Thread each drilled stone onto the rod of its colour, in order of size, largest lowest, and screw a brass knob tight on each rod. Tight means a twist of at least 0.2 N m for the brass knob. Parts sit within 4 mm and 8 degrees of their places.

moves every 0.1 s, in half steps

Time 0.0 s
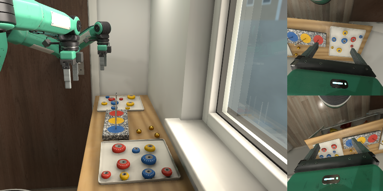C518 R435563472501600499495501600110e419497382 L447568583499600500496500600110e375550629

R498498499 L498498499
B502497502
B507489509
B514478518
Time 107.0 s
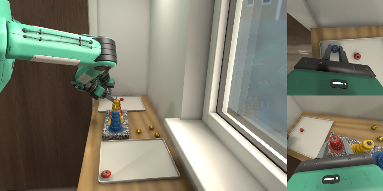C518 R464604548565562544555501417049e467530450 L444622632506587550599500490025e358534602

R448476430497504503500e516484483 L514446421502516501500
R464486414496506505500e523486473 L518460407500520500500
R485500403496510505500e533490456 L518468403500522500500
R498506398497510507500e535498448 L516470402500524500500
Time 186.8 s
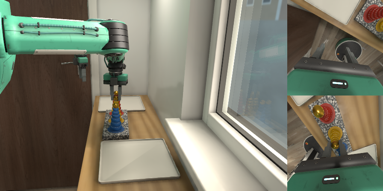C518 R472597527501600501599499487025e478516437 L418585575499600500542501409070e331519603

R495500491499622502500
R493500490498624504500
R493498492498624504500
R493498492498622504500
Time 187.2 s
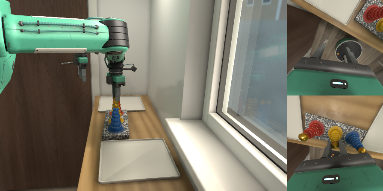C518 R472597527501600501552500414025e478515437 L418585575499600500542501409070e331519603

R493498492499622502500
R492498494499622502500e496490509
R492498494499614502500
R492498494499574502500
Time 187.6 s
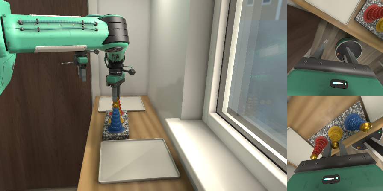C518 R472597527501600500468501405025e478513438 L418585575499600500542501409070e330520603

hold
hold
hold
R494498495499452502510
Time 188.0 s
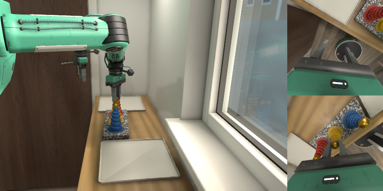C518 R472597527501600500457501410025e478512438 L418585575499600500542501409070e330519603

R494498495499402502500
R498496495500380500500
R501498498500378500500
R501498498500378500500
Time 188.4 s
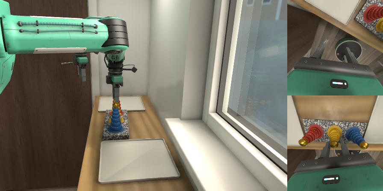C518 R471597526500600499544500410035e478515438 L418584575499600500542501409070e331520603

R498498499502378501500
R499498497503378499500
R497498497503378499500
R499498497501378498500
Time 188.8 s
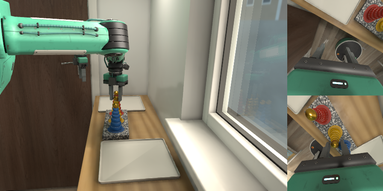C518 R471596526500600500597500477035e478516437 L418584575499600500542501409070e331520603

R499498497500378500500
R499498497500378500500
R499498497500380500500
R499498497503380499500
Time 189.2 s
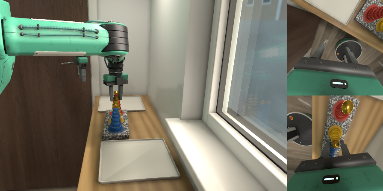C518 R471596526500600500585500552035e478518437 L418585575499600500542501409070e331520603

R497498497502378501500
R499498497500378500500e497500503
R499498497501378498500
R499498497501378498500
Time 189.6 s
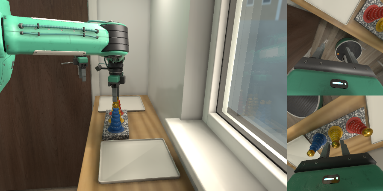C518 R471597526500600500502500600035e478518436 L418585575499600500542501409070e331519603

R499500497500386500500
R498496499500430500500
R499498497500482500482
R499498497500544500500
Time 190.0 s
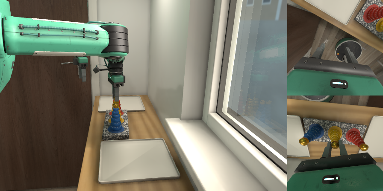C518 R471596527500600500465500594025e478519437 L418585575499600500542501409070e331519603

R501500494500594500500
R501500494500618500500
R501500494499622502500
R501500494499622502500
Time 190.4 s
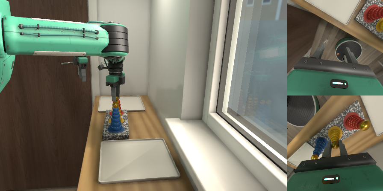C518 R471597527500600501546499589025e478518436 L418585575499600500542501409070e331519603

R499500493497624501500
R499500493497624501500e497494507
R500500491497624501500
R500500491497624501500
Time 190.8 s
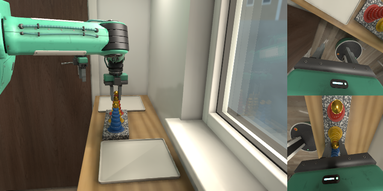C518 R471597527500600501595500531025e478517437 L418585575499600500542501409070e331520603

R500498491497624501500
R498498490497624501500
R497498492499624502500
R497498492499622502500
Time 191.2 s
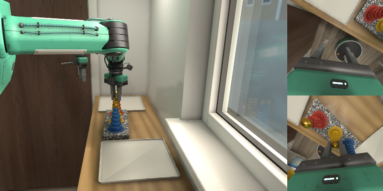C518 R472597527501600501577500436025e478516437 L418585575499600500542501409070e331519603

R497498492499622502500
R497498492499624502500e496490509
R497498492499624502500
R497498492499622502500
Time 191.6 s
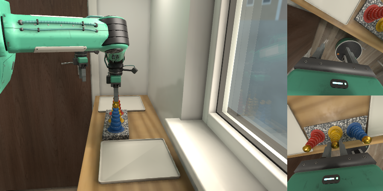C518 R472597527501600501499501400025e478514438 L418585575499600500542501409070e331519603

R496498494499614502500
R496498494499574502500
R496498494499520502510
R496498494499456502500
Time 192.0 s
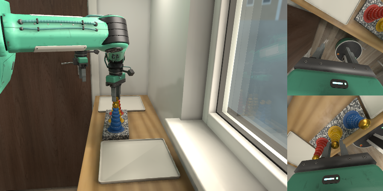C518 R472597526500600500463501407035e478513438 L418585575499600500542501409070e331519603

R496496494500408500500
R497496497500384500500
R498498499500380500500
R498500499501380498500
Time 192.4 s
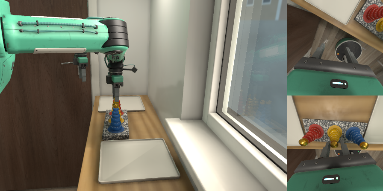C518 R471596526500600500533500406035e478515437 L418584575499600500542501409070e331519603

R499498497501378498500
R499498497501378498500
R499498497502378501500
R499498497502378501500
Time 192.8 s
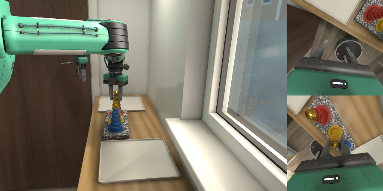C518 R471597526500600500597500477035e478517437 L418584575499600500542501409070e331519603

R499498497501378498500
R499498497501378498500
R497498497500378500500
R499498497500378500500
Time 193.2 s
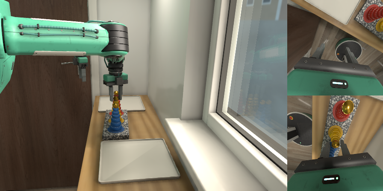C518 R471597526500600500579500562035e478518437 L418585575499600500542501409070e331519603

R499498497500378500500
R499498497502378501500
R499498497503378499500
R499498497501380498500
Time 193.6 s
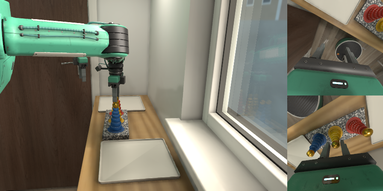C518 R471597526500600500502500600035e479519436 L418585575499600500542501409070e331519603

R499498497500388500500
R499498497500428500500
R499498497500472500500
hold
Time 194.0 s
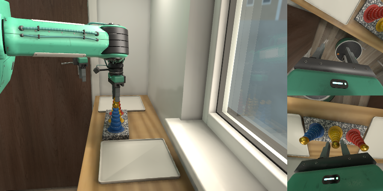C518 R471597526500600500460500591035e478519436 L418585575499600500542501409070e331519603

hold
R497498497500550500482e498494505
R499498497500600500500
R500498496500620500500
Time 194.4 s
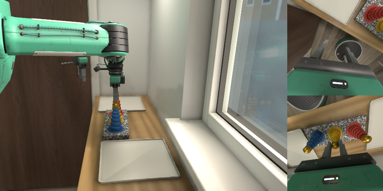C518 R471597527500600500493500600025e478518437 L418585575499600500542501409070e331519603

R501498494500622500500
R501496494500622500500
R501496492498622499500
R501496492497624501500
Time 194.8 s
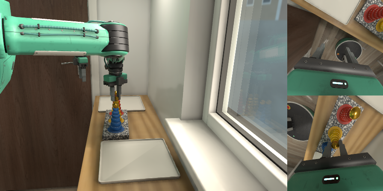C518 R471597527500600501572499569025e478518437 L418585575499600500542501409070e331519603

R500496491499624502500
R500496491499622502500
R498496490497622501500e496490509
R498496490497622501500
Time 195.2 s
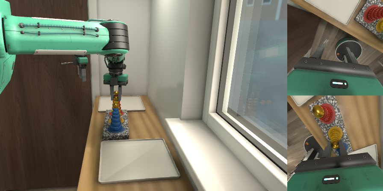C518 R471597527500600501599500487025e478517437 L418585575499600500542501409070e331519603

R498496490497622501500
R498496490497622501500
R495496491499624502500
R495496491499624502500
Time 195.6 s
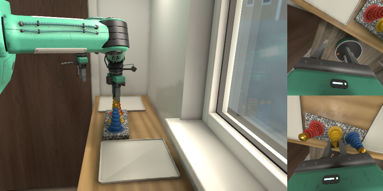C518 R472597527501600501542501409025e478515437 L418585575499600500542501409070e331519603

R495496491498622504500
R495496491498622504500
R494496493499614502500
R494496493497572501500
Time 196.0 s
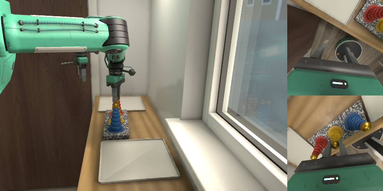C518 R472597527500600501468501405025e478514437 L418585575499600500542501409070e331519603

R496496494497518501510
R496496494500454500500
R495496496500406500500
R497498497500384500500
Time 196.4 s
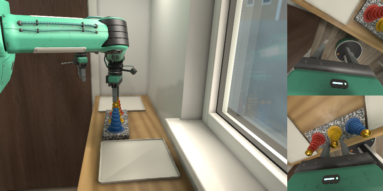C518 R471596526500600500501500400035e478514437 L418584575499600501542501409070e331519603

R498500499500380500500
R501498498501378498500
R499496497501378498500
R499496497500378500500
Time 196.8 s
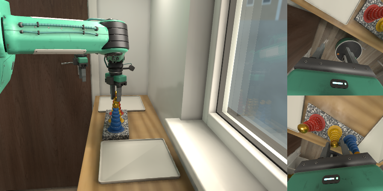C518 R471596526500600500578500438035e478516437 L418585575499600500542501409070e331519603

R499498497502380501500
R499500497502378501500
R499500497501378498500
R499498497501378498500
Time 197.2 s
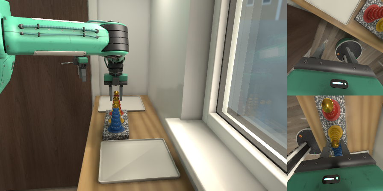C518 R471597526500600500599500511035e478518437 L418585575499600500542501409070e331519603

R497496497500378500500
R499498497500378500500e497500501
R498498499502378501500
R499498497502380501500
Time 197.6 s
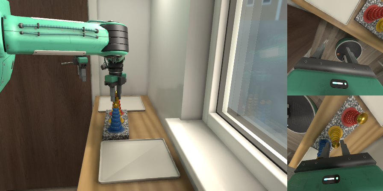C518 R471597526500600500544500590035e478518437 L418585575499600500542501409070e331518603

R499498497501380498500
R499496497501378498500
R499498497500386500500
R499498497500428500500
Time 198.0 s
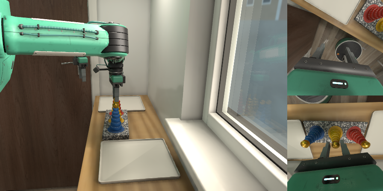C518 R471597526500600500464500593035e478519436 L418585575499600500542501409070e331519603

R499498497500482500482
R497498497500546500500
R497498497500594500500
R501498494500616500500
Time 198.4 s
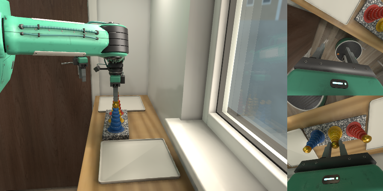C518 R471596527500600500493500600025e478519436 L418585575499600500542501409070e331518603

R501498494500622500500
R499498493499624502500
R499498493499624502500e498494504
R499498493499624502500
